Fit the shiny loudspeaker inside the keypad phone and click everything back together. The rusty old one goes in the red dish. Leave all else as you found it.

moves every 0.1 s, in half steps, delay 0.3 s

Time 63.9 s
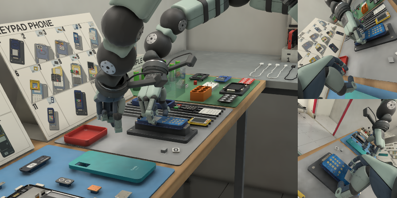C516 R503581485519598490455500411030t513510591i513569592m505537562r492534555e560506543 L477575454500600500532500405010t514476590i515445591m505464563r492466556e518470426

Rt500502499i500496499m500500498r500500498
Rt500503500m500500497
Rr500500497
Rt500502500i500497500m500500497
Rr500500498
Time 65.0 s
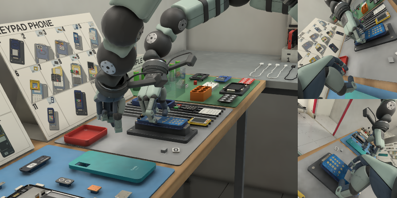C516 R503580485519598490455500411027t513512591i513566591m505537557r492535551e560506543 L477575454500600500532500405010t514476590i515445591m505464563r492466556e518470426

R503480499
R504476502
R506482519
R510490540503500499500e512498516
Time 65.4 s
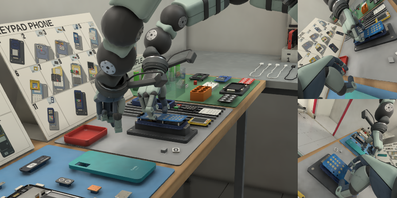C516 R503577485519598490455500411027t513512591i513566591m505537557r492535551e561504543 L477575454500600500532500405010t514476590i515445591m505464563r492466556e518470426

R514498567505500498500
R517504582506500497500
R515518581506500497500
R514532567506500497500
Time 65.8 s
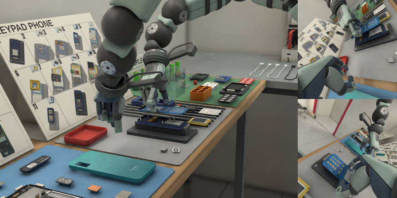C516 R505575493520598492455502411027t513512591i513566591m505537557r492535551e564502547 L477575454500600500532500405010t514476590i515445591m505464563r492466556e518470426

R511542547
R507544529
R503534515
R502520505t500503499i500496499m500500499
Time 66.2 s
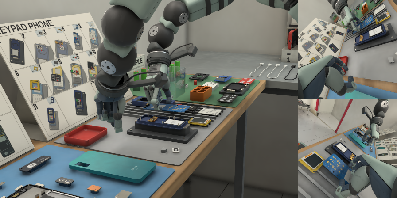C516 R507581507522597496455506411027t513512591i513566591m505537557r492535551e566503551 L477575454500600500532500405010t514476590i515445591m505464563r492466556e518470426

R503510499t500501500i500498500m500500501r500500501
R503502499t500498501i500503501m500500503r500499503
Rt500495502i499505502m500500505r500499504
Rt499495502i499506502r500499504
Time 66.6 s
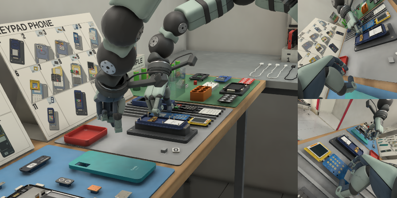C516 R508587509522597496455506411026t513512591i513566591m505537557r492535551e566506551 L477575454500600500532500405010t514476590i515445591m505464563r492466556e518470426

Ri500506502m500500503
Rt501498500i500504501
Ri500502500
Ri500499500
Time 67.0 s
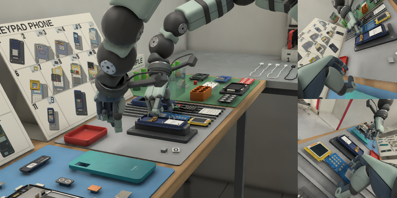C516 R508587509522598496455506411033t513508593i512571594m505537562r492533555e566506551 L477575454500600500532500405010t514476590i515445591m505464563r492466556e518470426

hold
hold
hold
hold
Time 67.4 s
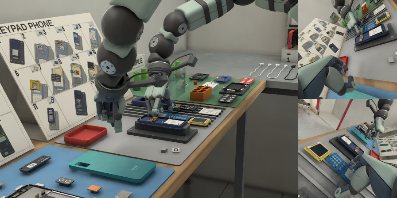C516 R508587509522597496455506411035t514507592i512573594m505536562r492533555e566506551 L477575454500600500532500405010t514476590i515445591m505464563r492466556e518470426

R503498499
R503496499t500499501
R503494499t499499501
R502494501t499500500
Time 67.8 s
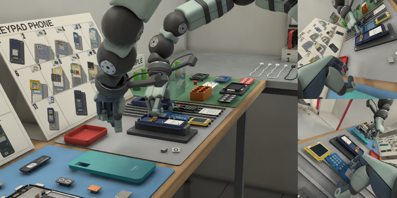C516 R508587509522597496455506411035t514507592i513572594m505536562r492533555e566506551 L477575454500600500532500405010t514476590i515445591m505464563r492466556e518470426

R502494501
R503494499
R503490499
R503486499
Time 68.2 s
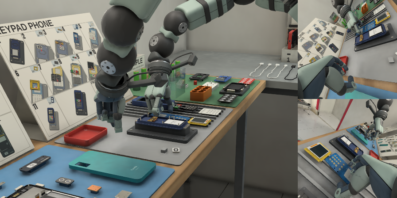C516 R508586510522597496455506411035t513507593i513572594m505536562r492533555e566505551 L477575454500600500532500405010t514476590i515445591m505464563r492466556e518470426

R503480499
R503474499
R500480500
hold
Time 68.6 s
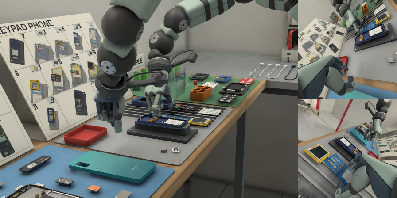C516 R508583509522597496455506411035t513507593i513572594m505536562r492533555e567503551 L477575454500600500532500405010t514476590i515445591m505464563r492466556e518470426

hold
R503500499
hold
hold
hold
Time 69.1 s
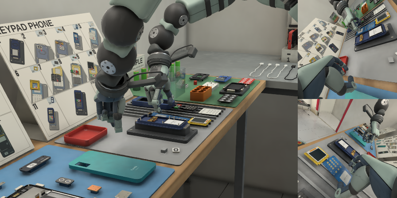C516 R508581509522597496455506411035t513507593i513572594m505536562r492533555e567502551 L477575454500600500532500405010t514476590i515445591m505464563r492466556e518470426

Le497500489
Le492494459
Le488492434
L503498499e486498424
Le487504423
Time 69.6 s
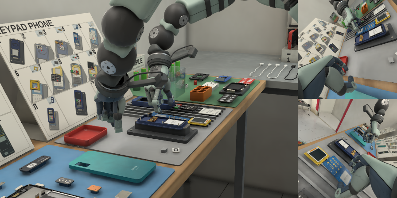C516 R508581510522597496455506411035t513507593i513572594m505536562r492533555e567502551 L477575454500600500532500405010t514476590i515445591m505464563r492466556e518469423

L502498501499502502500e486512424
Le487518427
Le486526429
R502496501 L504498502e488528439
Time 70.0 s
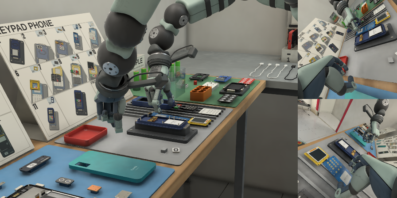C516 R508581509522597496455506411035t513507593i513572594m505536562r492533555e567502551 L477575454500600500532500405010t514476590i515445591m505464563r492466556e516470406

R500482504499500502500 L509498512500494500500t500497499i500503499m500500499r500500499e493518471
R498470517498500504500 L517500523500486500500t500499500i500501500m500499500r501500500e496504507
R491472543499500511500 L526500539500476500500t501496499i501504499m500500499r500500499e498492533
R481480565499500518500 L534500550499468502500t500501501i500499501m500500501r500500501e500488550
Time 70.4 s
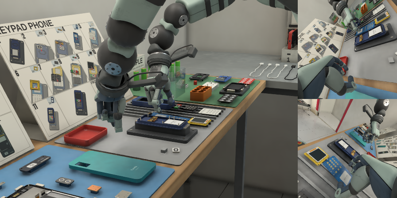C516 R507579510522598496455506411035t513507593i513572594m505536562r492533555e567501551 L478575455500600500533500406009t514476590i515445591m505464562r492466555e514474394

R483488561500500516500 L539500558499464502500
R487492545501500512500 L539500558500464500500
R493494521501498507500 L540502556500464500500t500501500
L538504555500464500500
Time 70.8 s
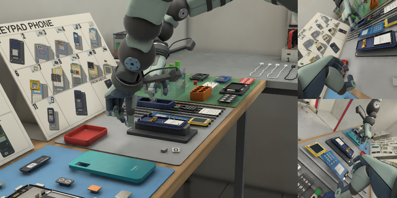C516 R504575521512599495455501411035t513507593i513572594m505536562r492533555e571500554 L484575465499600500553500415007t514475590i515446592m505464563r492466556e514471403

L537502557500464500500
L536502556500462500500
L533506552500464500500
L530510546500466500500
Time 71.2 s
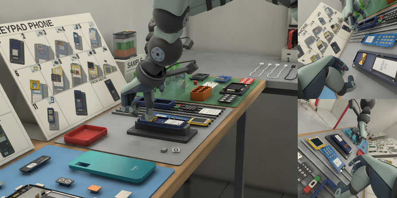C516 R502575523509599495455500410035t513507593i513572594m505536562r492533555e571500555 L492575478499600500573500432009t514476591i515445592m505464563r492466556e519468422

L523512533500472500500
L516510520502480501500
R501498498
L503500499
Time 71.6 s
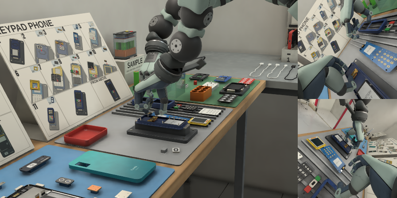C516 R502575524509599495455500411035t513507593i513572594m505536562r492533555e571499555 L498577488499600499587500452009t514476590i515445592m505464563r492466556e526470440

L501498498500500500500
hold
hold
hold
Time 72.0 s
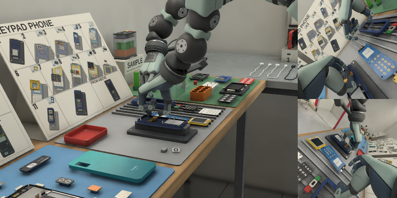C516 R502575523509599495455500411035t513507593i513572594m505536562r492533555e571499555 L499578489499600500589501455009t514476590i515445592m505464563r492466556e527471443

hold
hold
hold
L498500495
R502500496
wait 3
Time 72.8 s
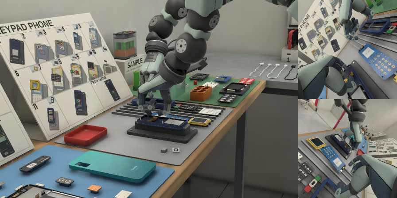C516 R502575523509599495455500411035t513507593i513572594m505536562r492533555e571500555 L498578489499600500589501455009t514476590i515445592m505464563r492466556e527471443

L500504500500498500500
R501498498 L499508502500496500500
L500508500
L503508499
hold
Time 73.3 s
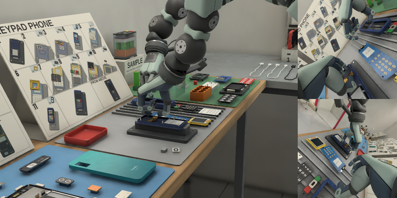C516 R502575523509599495455500411035t513507593i513572594m505536562r492533555e571500555 L498579489499600500590501456009t514476590i515445592m505464563r492466556e527472444

hold
hold
Lt500497500i500504500
Lt500495500i500505500
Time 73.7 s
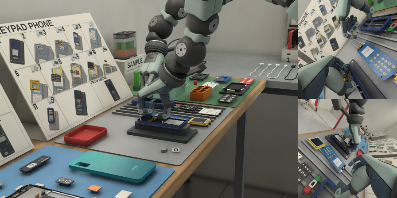C516 R502575523509599495455500411035t513507593i513572594m505536562r492533555e571500555 L498580489499600500590501457009t514476590i515445592m505464563r492466556e526473445

Li500506500
Li501506500
Lt500503500i501506500
L498500499i500504500
Lt501498498i501504497m500500499r500500499
Lm500500498r500500498
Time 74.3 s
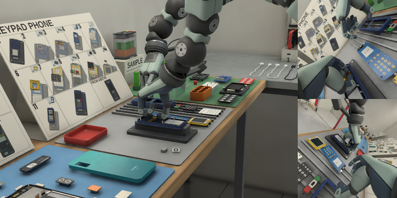C516 R502575523509599495455500411035t513507593i513572594m505536562r492533555e571500555 L498580489499600500590501457002t514472591i515451592m505464563r492466556e527473444

Lt501495498i501504497
Lt500496499m500500498r500500498
Lm500500498
hold
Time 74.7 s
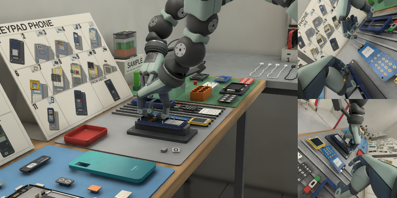C516 R502575523509599495455500411035t513507593i513572594m505536562r492533555e571500555 L498580489499600500590501457002t515473590i516453591m505464562r492466555e526473444

Lr500500499
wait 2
L501494498
L501490498
L501486498
L504488497t500495498
L504492497
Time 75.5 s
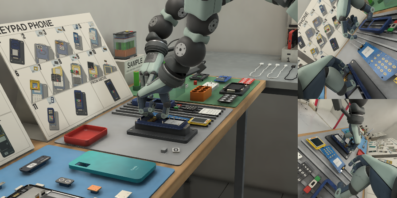C516 R502575523509599495455500411035t513507593i513572594m505536562r492533555e571500555 L498580489499600500590500457002t515473590i516453592m505464559r492466553e527472444

L501496498
hold
hold
hold
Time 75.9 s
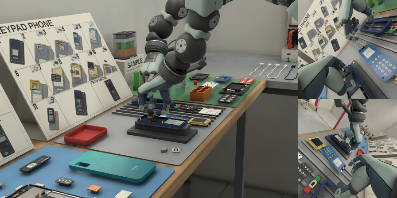C516 R502575523509599495455500411035t513507593i513572594m505536562r492533555e571500555 L498578489499600500590501457002t514473590i516454591m505464559r492466553e527471443

L497492485503500499500
L490486467506500497500
L478490440512500495500
L470500422517500493500
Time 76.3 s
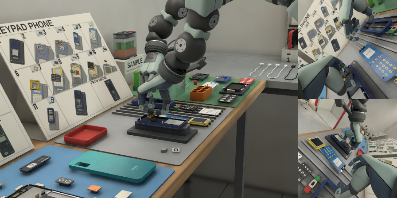C516 R502575523509599495455500411035t513507593i513572594m505536562r492533555e571500555 L498577488499600500590501457002t514473590i516454591m505464559r492466553e527470442

L473522433522500489500
L482540454526500487500
L491542475522500489500
L498534492515500492500
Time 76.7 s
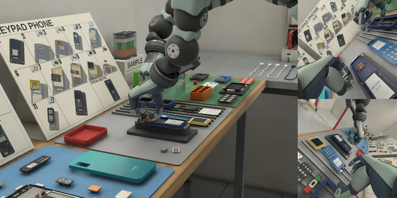C516 R502575523509599495455500411035t513507593i513572594m505536562r492533555e571500555 L492578475505599512590501457002t514473590i516454591m505464559r492466553e517470424

L502524501
L503518499503500499500t501496498i500503499
Lt500499500i500501500
Lt500501500i500499500
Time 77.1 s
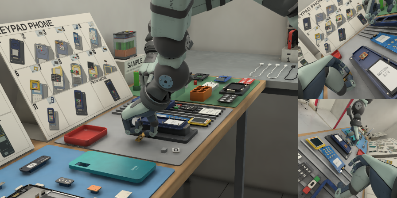C516 R502575523509599495455500411035t513507593i513572594m505536562r492533555e571500555 L491587472511597523590501457002t514473590i516454591m505464559r492466553e509479414

L502498501
R503498499 Lt500502500i500498500
Lt500502500i500497500
Lt500505500i499493500m500500502r500500501
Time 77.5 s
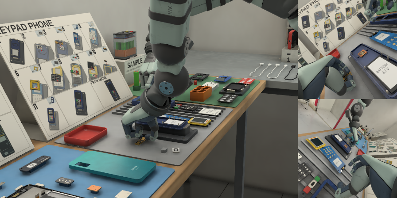C516 R502575523509599495455500411035t513507593i513572594m505536562r492533555e571500555 L491588472511597524590501457002t514473590i516453592m505464559r492466553e509481414

Li499493500r500500502
Lt500502500i499494500m500500502
Lr500500502
Lm500500501
